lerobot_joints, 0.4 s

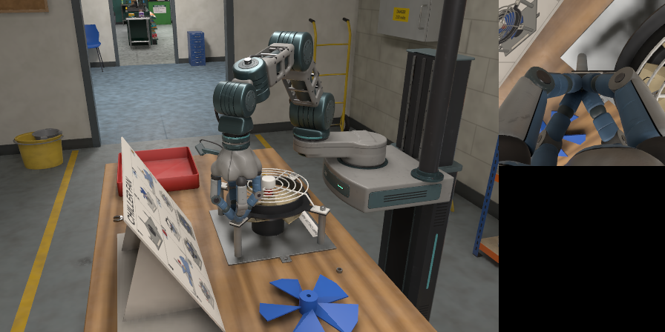R joints 13 -61 35 75 0 71 -132, 534 301 122, 0 0 -100, -100 1 0, 5, tips 0 -12 157, 12 0 158, 0 12 157, -12 0 158. Torso joints 588. Base. Camera 723 1159 597, -23 -90 -38, -97 25 -1
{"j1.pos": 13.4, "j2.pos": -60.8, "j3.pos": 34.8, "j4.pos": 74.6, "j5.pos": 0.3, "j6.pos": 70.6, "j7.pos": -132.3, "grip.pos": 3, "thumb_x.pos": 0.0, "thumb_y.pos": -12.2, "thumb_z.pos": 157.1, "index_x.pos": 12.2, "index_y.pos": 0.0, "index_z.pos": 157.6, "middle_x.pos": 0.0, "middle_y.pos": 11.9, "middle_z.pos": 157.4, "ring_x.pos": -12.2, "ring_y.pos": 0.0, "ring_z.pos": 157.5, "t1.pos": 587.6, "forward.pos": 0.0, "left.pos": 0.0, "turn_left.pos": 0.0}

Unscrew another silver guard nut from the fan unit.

{"j1.pos": 13.1, "j2.pos": -60.5, "j3.pos": 34.6, "j4.pos": 74.2, "j5.pos": 0.3, "j6.pos": 71.4, "j7.pos": -132.7, "grip.pos": 11, "thumb_x.pos": 0.0, "thumb_y.pos": -18.7, "thumb_z.pos": 156.5, "index_x.pos": 17.0, "index_y.pos": 0.0, "index_z.pos": 155.8, "middle_x.pos": 0.0, "middle_y.pos": 17.6, "middle_z.pos": 155.8, "ring_x.pos": -16.4, "ring_y.pos": 0.0, "ring_z.pos": 155.4, "t1.pos": 587.5, "forward.pos": 0.0, "left.pos": 0.0, "turn_left.pos": 0.0}
